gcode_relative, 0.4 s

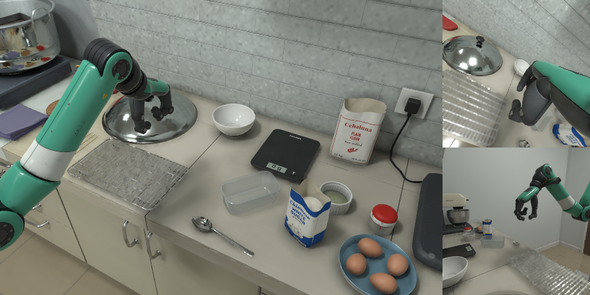R 654 -123 221, 0 1 -100, 100 -3 0, 13, tips 24 34 133, 26 82 135, 8 54 93. Camera 79 -635 754, 68 37 -63, 48 -87 1

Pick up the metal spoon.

G91 G1 X-16.1 Y-52.9 Z-16.8 A-0.1 B0.3 C-0.4 S14.6
